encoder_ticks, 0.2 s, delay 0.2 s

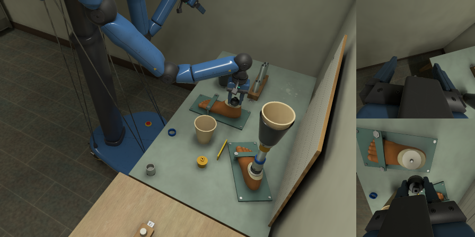R joints -7 34 74 0 -108 -80, 621 -147 156, 0 -1 -100, 100 -5 0, 41. L joints 45 -4 142 0 -93 0, 372 506 288, 50 50 -71, 71 -71 0, 94. Torso joints 637. Base. Camera 491 -1100 1044, -10 67 -74, 99 15 0
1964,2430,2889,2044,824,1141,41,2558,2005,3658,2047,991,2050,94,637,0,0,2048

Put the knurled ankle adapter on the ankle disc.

1910,2440,2842,2048,867,1062,31,2558,2005,3659,2048,991,2050,94,637,0,0,2048
